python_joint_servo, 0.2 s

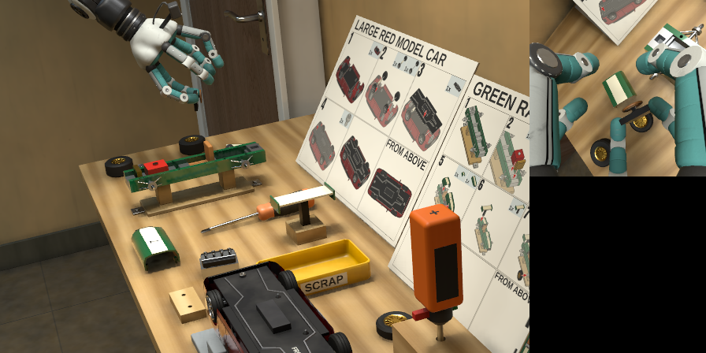R joints -37 18 121 -74 40 -67, 580 195 188, 66 -28 -70, -68 16 -71, 66, tips 0 -41 146, 39 -13 146, 24 33 147, -24 34 147, -39 -12 146. Torso joints 679. Base. Camera 216 -1351 628, 26 89 -38, 94 -33 -11
arm.servo_j([-0.641, 0.323, 2.116, -1.297, 0.695, -1.170])
arm.gripper.move(0.066)
arm.move_thumb(0.000, -0.041, 0.146)
arm.move_index(0.039, -0.013, 0.146)
arm.move_middle(0.024, 0.033, 0.147)
arm.move_ring(-0.024, 0.034, 0.147)
arm.move_little(-0.039, -0.012, 0.146)
torso.move(0.679)
base.move(0.000, 0.000, 0.000)

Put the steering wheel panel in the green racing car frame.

arm.gripper.move(0.051)
arm.move_thumb(0.000, -0.040, 0.147)
arm.move_index(0.038, -0.013, 0.147)
arm.move_middle(0.018, 0.032, 0.145)
arm.move_ring(-0.018, 0.032, 0.146)
arm.move_little(-0.038, -0.013, 0.147)
base.move(0.000, -0.005, 0.000)
